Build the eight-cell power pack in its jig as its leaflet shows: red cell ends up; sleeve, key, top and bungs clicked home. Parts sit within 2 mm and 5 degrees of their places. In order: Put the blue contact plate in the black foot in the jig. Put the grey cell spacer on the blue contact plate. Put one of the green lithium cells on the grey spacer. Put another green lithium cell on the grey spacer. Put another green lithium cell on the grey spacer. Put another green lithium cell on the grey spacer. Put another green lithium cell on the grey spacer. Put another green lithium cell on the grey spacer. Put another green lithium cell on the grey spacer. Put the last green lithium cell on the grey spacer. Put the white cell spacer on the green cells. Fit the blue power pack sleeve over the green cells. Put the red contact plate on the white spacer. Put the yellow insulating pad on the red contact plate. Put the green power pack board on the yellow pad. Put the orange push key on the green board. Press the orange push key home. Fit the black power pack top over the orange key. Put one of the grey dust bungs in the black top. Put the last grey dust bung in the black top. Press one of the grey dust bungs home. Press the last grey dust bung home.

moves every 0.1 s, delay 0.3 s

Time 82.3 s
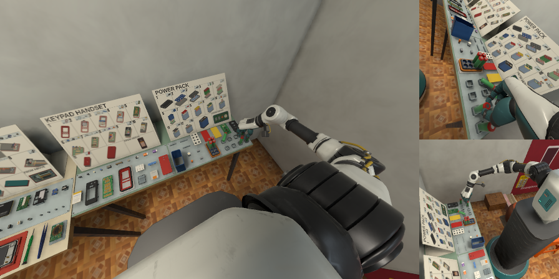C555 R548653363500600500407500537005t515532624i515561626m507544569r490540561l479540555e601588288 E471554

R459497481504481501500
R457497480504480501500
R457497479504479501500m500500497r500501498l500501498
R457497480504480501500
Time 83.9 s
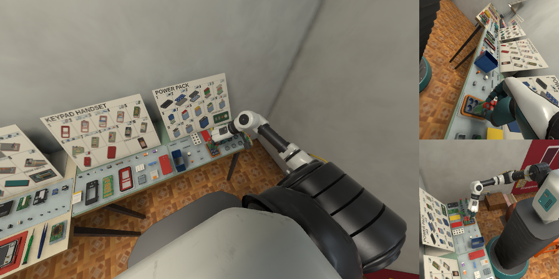C555 R512649348492598520401495485006t515532624i515561626m507545563r490543556l478542551e587605285 E471554

R499501499
R500501499
R498500502496500498500
R497500506491500496500
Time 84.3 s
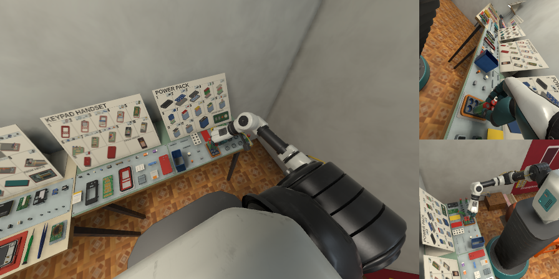C555 R511651348490597521401494485006t515532624i515561626m507545563r490543556l478542551e586606285 E471554

R495499509487500495500
R495499509487500495500
R495500506491500496500
R497501503495500497500
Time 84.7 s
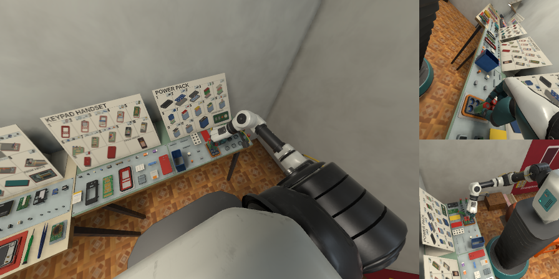C555 R511651349493599514401495485006t515532624i515561626m507545563r490543556l478542551e583608287 E471554

hold
hold
hold
hold
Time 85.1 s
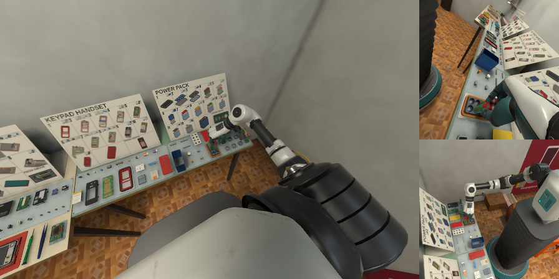C555 R510652351498600502401498486006t515532624i515561626m507545563r490543556l478542551e575610292 E471554

Rt501506499i501493498
R499499499500499500500t500502499i500498499
Rt500499500i500501500
R499498499500500500500t500497500i500503500
R499496500t500497500i500503500
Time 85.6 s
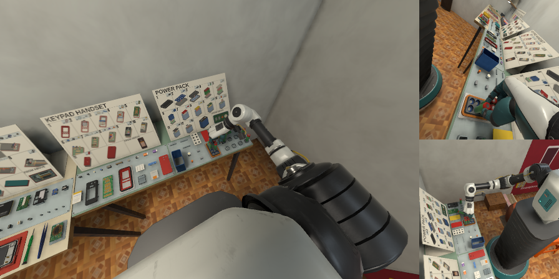C555 R510652351498600502401499486006t515532624i515561626m507545563r490543556l478542551e575610292 E471554

R500494500
R500490499t500499500m500500502r500499502l500499501
R501487500m500498507r500498506l501498505
R508488505500503500500m500499505r500499504l500499504
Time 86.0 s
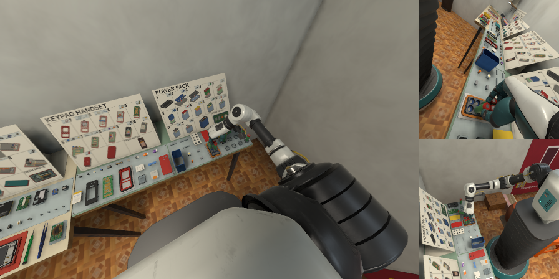C555 R510652351498600502401499485010t515530624i515563626m507545563r490543556l478542551e575610292 E471554

R517493512500507500500m499499507r500497505l500499503
R530497520499511500500m499501504r500498504l500500502
R539499525499514500500
R545500529499516499500m500500502l501500502
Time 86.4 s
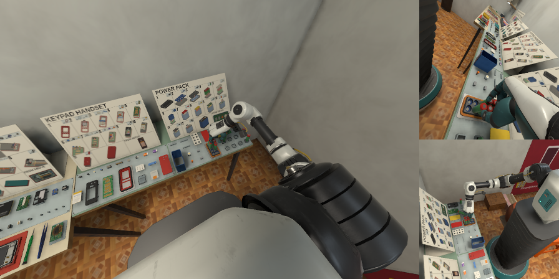C555 R511648352498600502401498486011t515529624i515565626m507544568r490541560l478540555e577608293 E471554

R547500530500517499500m500499503r500500502
R546500530500516499500m500500502l500500502
R546500530500516499500m500500502r500501501l500500502
R544500529500516499500r500501501
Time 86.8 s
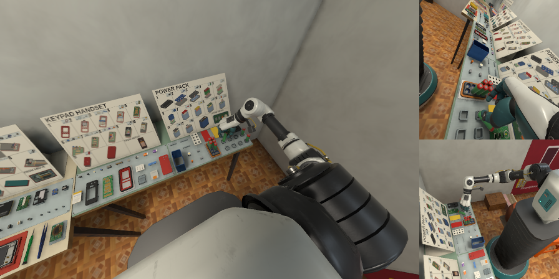C555 R525648361499600501400499504011t515529624i515565626m506544572r490539564l478540557e585601295 E471554

R542500528500515499500
R531502520500511500500
R520504513500507500500l501499501
R509503506500504499500
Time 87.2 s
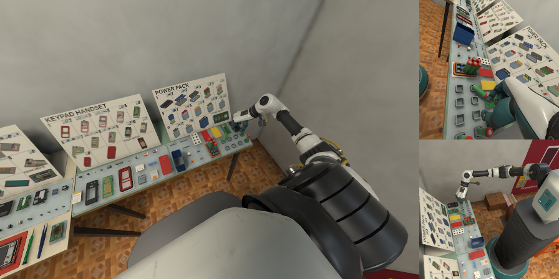C555 R543649373500600500403499525011t515529624i515565626m506544574r490540565l478540559e590594296 E471554

hold
R499499499
hold
hold
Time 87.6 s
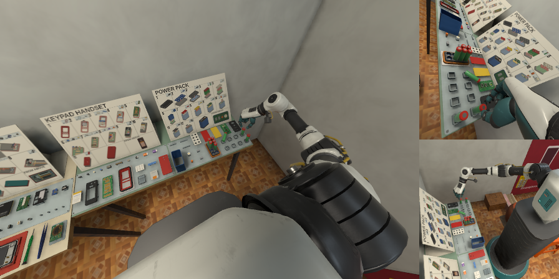C555 R552650379499600500407500536011t515529624i515565626m506544574r490540566l479539560e590593298 E471554

hold
R499504499t500498500i500502500
R499509499
R498511499
R499507499
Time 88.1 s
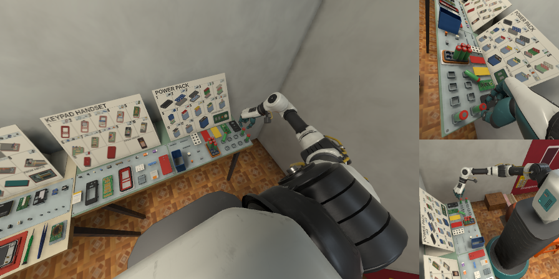C555 R553651379500600500407500537011t515529624i515565626m506544574r490540566l479539560e590593298 E471554

R499503499
hold
hold
hold
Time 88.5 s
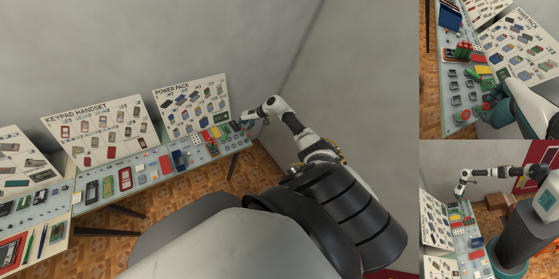C555 R552654379500600500407500537014t515527624i516567626m506544575r490540566l479539560e589595298 E471554

Rt500506500i500494500
hold
Ri500494500
Rt500505500i500494500
Rt500503499i500495499m500500499l500500499
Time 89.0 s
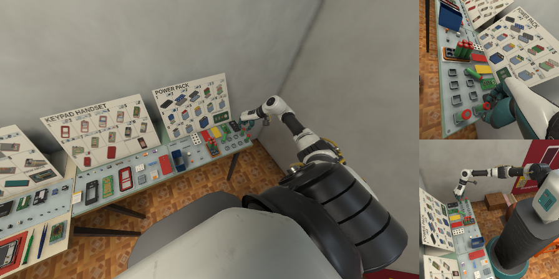C555 R552655379500600500407500537010t515529625i516564626m506544574r490540566l479539560e588595298 E471554

Rt501508498i501491497m500500497r500500497l500500498
R500498499t501508497l501500497
R499496499t501511497i502490497m500500497r500500497
R499490499m500500497r500500497l501501497
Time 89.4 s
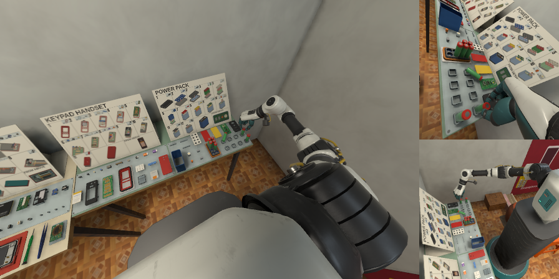C555 R552655379500600500407500537006t515531625i515561626m506544574r490540566l479539559e588595298 E471554

R499481499m500500497r500500497
R493479494m500500497l500500498
R481485483m500500497r500500497l500500498
R469494471i501490497m500500497l500500498
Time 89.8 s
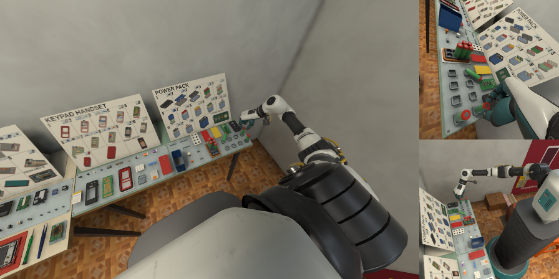C555 R552653379500600500407500537005t515532624i516560626m506544570r490540562l479539556e589594298 E471554

R461496463501500501500m500500497r500501497l500501498
R456496459
R454496458m500500497r500501498l500501498
R454497459
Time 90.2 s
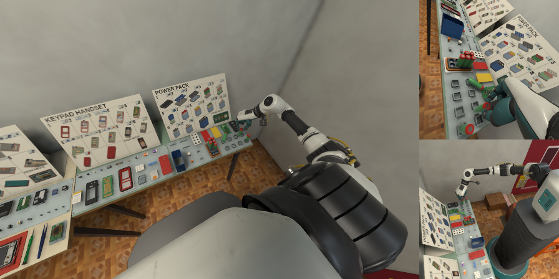C555 R545649372500600500407500537005t515532624i516560626m506544567r490540559l479540553e594592295 E471554

R454497460
R455497461m500501499r500501499l500501499
R457498464501500501500
R461499472504500502500
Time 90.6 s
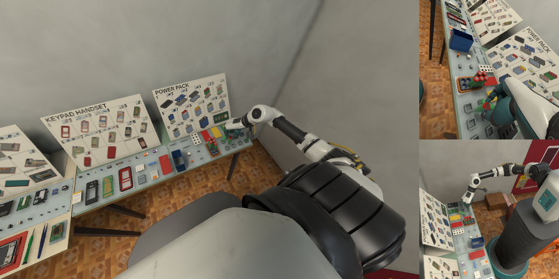C555 R527648357500600501407499537005t515532624i516560626m507544564r490541557l478541551e597592289 E471554

R467501483507500503500r499502499
R476502494510500505500
R486502502512500506500
R494501504510499505500
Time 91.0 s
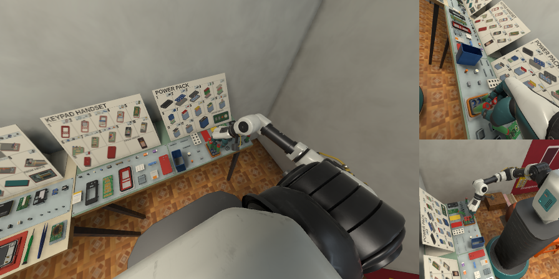C555 R512648344498600505407497537006t515532624i516560626m507545563r490542556l478542551e594600284 E471554

R498500503506499502500
hold
hold
hold
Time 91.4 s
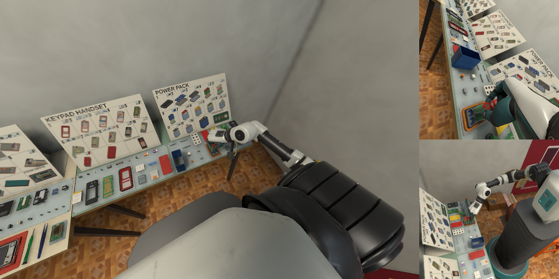C555 R507649345492598518407486535006t515532624i516560626m507545563r490543555l478542551e592604279 E471554

R498501501501501501500
R498503502502501501500
R498504502
R498502501
R499501499
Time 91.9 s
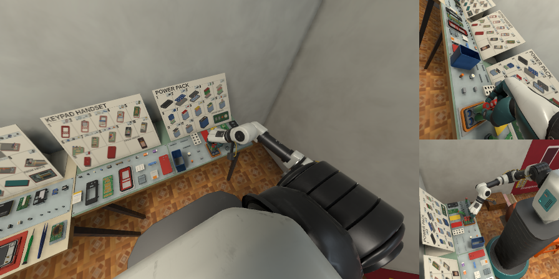C555 R507649346491598520408485535006t515532624i516560626m507545563r490543555l478542551e592604279 E471554

R500501499
R499500502496500498500
R497500506491500496500
R494499509488500494500
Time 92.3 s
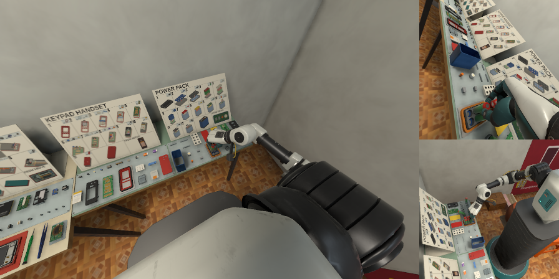C555 R506651346491597521408484535006t515532624i516560626m507545563r490543555l478542551e591606278 E471554

R494500509487500494500
R495500507490500496500
R497501503494500498500
hold
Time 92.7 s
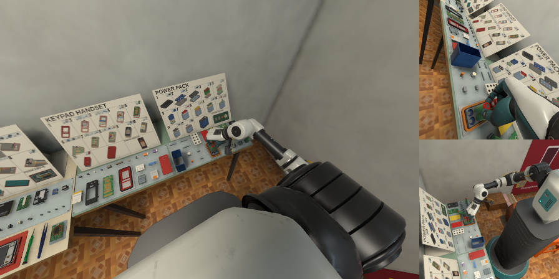C555 R506651348496600509407493537006t515532624i516560626m507545563r490543555l478542551e586608281 E471554

hold
R500498500
hold
hold
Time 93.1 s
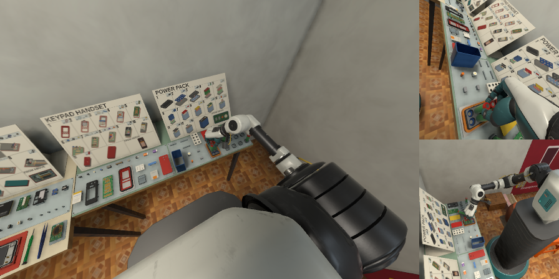C555 R505652349499600501407499537006t515532624i516560626m507545563r490543555l478542551e580611284 E471554

hold
hold
R499499499t501508498i501492498
Rt500503499i500497499
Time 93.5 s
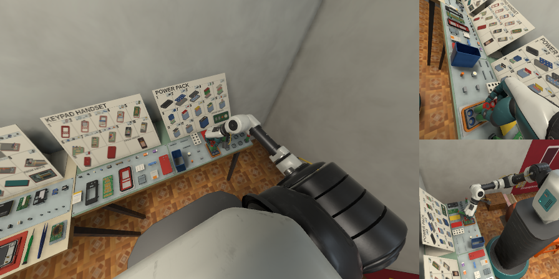C555 R505652349499600502407498537006t515532624i516560626m507545563r490543555l478542551e580610285 E471554

Rt500499500i500501500
Rt500497500i500503500
R499497499t500496500i500504500
R499494499
R499489500t500499500i499503500m500499503r500498502l500499502
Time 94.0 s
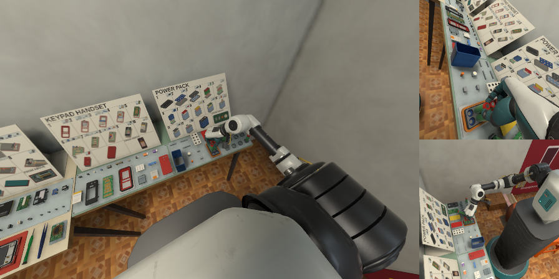C555 R505652349499600502407498537007t515531625i515561626m507545563r490543555l478542551e580610285 E471554

R501486500t500501500r500499504l500499503
R510488504i500500499m500499507r500498507l501498506
R523494507m500500505r500499506l501499504
R538498513m500500503r500499503
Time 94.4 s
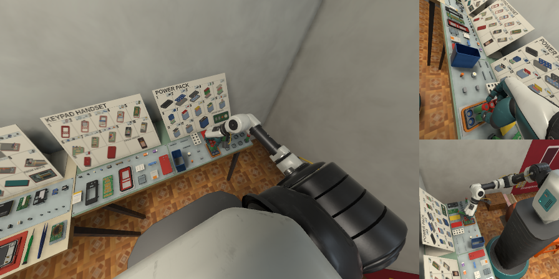C555 R505651349499600502407499537013t515527624i515565626m507545563r490543556l478542551e581610285 E471554

R549500516m500500502r500500502l500500502
R555500519499500499500m500500502r500500502
R557501519
R556500520m499500502r500500502l500500502
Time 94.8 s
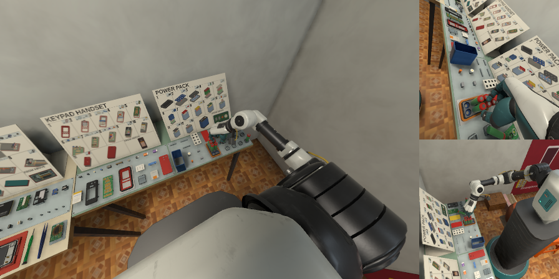C555 R513648352499600502407498537011t515529625i515565625m507544569r490541563l478540556e589603287 E471554

R556500520m499500502
R555500519500500500500m500500502l501500501
R551501517m500500502l501499501
R540503513
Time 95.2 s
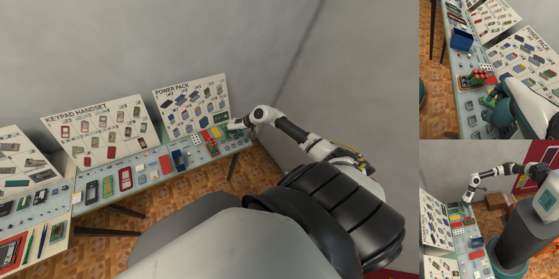C555 R535648359500600500407499537011t515529625i515565625m507544571r490541565l478540558e600589288 E471554

R525504508
R511503504
R503501501
hold
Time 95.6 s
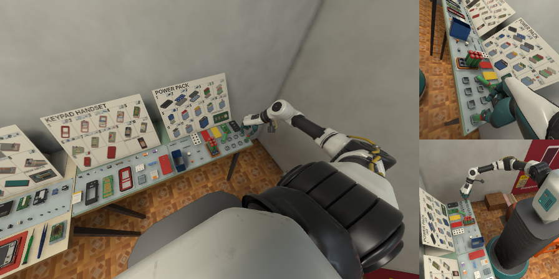C555 R554649366499600500407499537011t515529625i515565625m506544574r490541566l479539560e604582289 E471554

hold
hold
R499504500t500498500i499502500
R499509500
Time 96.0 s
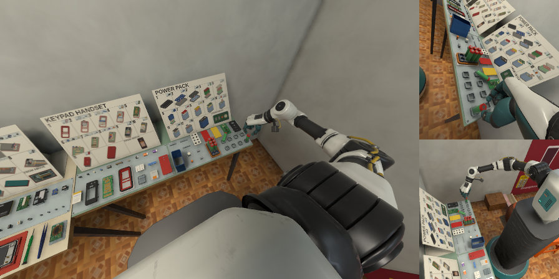C555 R558651367499600500407499537011t515529625i515565625m506544574r490541566l479539560e603583289 E471554

R499511499499500499500
R499508499
hold
hold
R499499499
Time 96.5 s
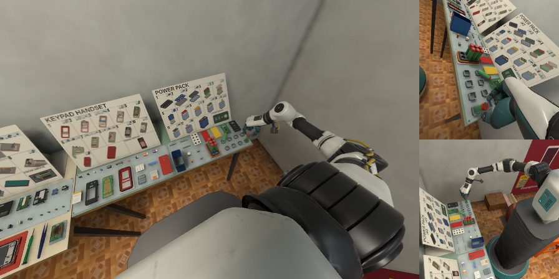C555 R558654367500600500407500537013t515527625i515567625m506544574r490541566l479539560e601586289 E471554

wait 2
Rt500506500i500496500
hold
Rt500506500i500496500
Rt500505500i500495500
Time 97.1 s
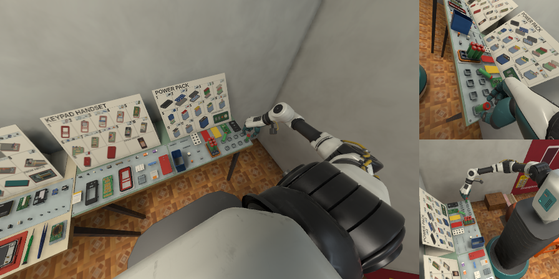C555 R557655367500600500407500537014t515527625i515567625m506544574r490541566l479539560e601587289 E471554

Rt500503500
Rt501503499i501497499
Rt501508497i501494497m500500498r500500498l500501498
Rt501509497i501493498m500500497r500500497l501500497
R499498500t501510497i501492498
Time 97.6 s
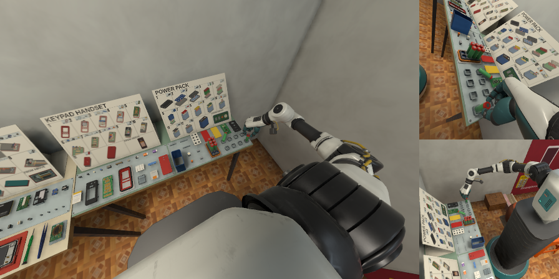C555 R557655367500600500407500537006t515532625i515563626m506544574r490541566l479539560e601587289 E471554

R499496500t501509498m500500497r500500497l501501497
R500489500m500500497r500500497l501500497
R500480499m500500497
R493479495501497500500m500500497r500500497l500500498
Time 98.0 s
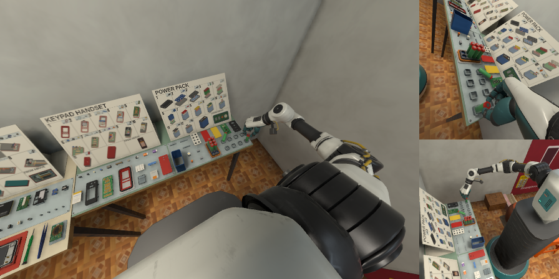C555 R558655367500600500407500537004t515534624i515562625m506544572r490541563l479539557e601587289 E471554

R481486488502493501500
R468494480502488501500m500500497r500501497l500500498
R459497475503485501500
R454497472503483500500m500500497r500501498l500501498
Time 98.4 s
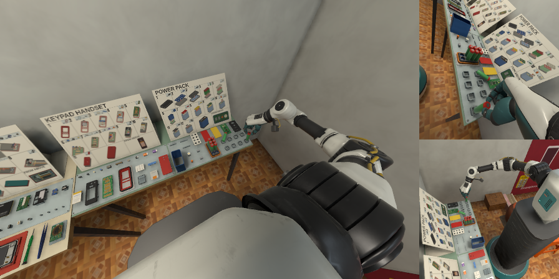C555 R557650367500600500407500536004t515534624i515562625m506544568r490540560l479539554e603582290 E471554

R453497471503483500500
R453497472503483501500
R453497472503482501500m500501498r500501499l500501499
R455497473504483501500
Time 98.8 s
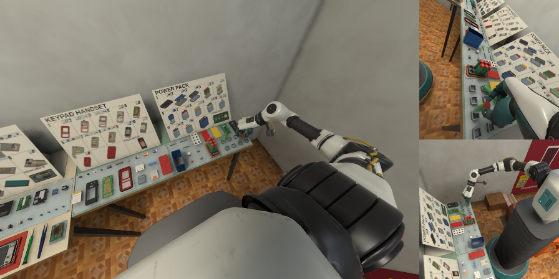C555 R543649359499600504402499518004t515534624i515562625m506544565r490541557l479540552e603585288 E471554

R458498476505486501500
R465500481507490502500
R472501487508494504500
R482501493507498504500
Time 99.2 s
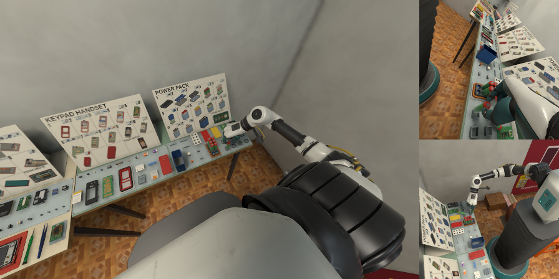C555 R525648348497600508400498495005t515534624i515562625m506545563r490542556l478541551e596595287 E471554

hold
hold
R499499500500500500500
hold
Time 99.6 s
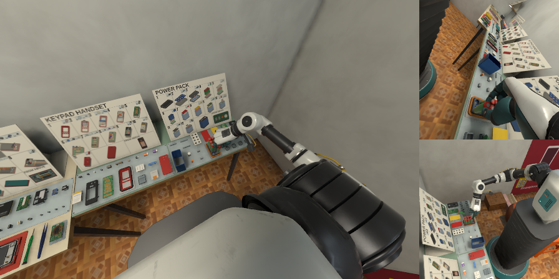C555 R514648343492598518401495485005t515534624i515562625m506545562r490542556l478541551e592602284 E471554

hold
R499502500501500502500
R499505501502500503500
R500505501
R499503501501499501500
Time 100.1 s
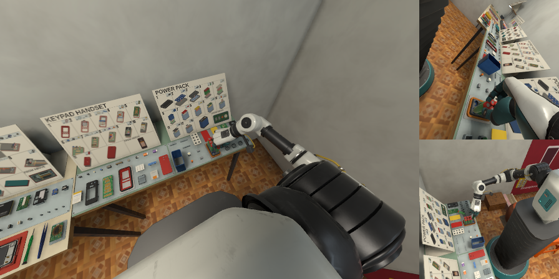C555 R514649343492598519401495485005t515534624i515562625m506545562r490542556l478541551e592602283 E471554

R499501499
hold
R498499502496500498500
R497500506491500495500
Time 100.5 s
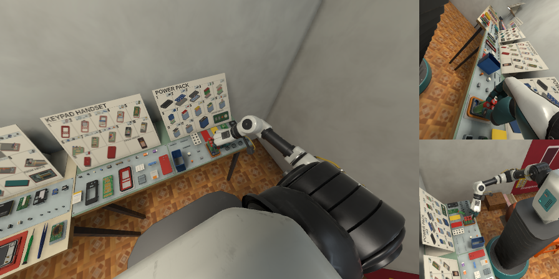C555 R514651344489597520402492484005t515534624i515562625m506545562r490542556l478541551e591603282 E471554

R495500509488500494500
R494500509487500494500
R496500506490500496500
R497501503494500497500
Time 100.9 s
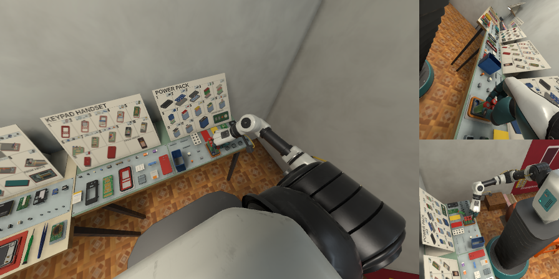C555 R513651345491598515401494484005t515534624i515562625m506545562r490542556l478541551e588605284 E471554

hold
hold
hold
hold
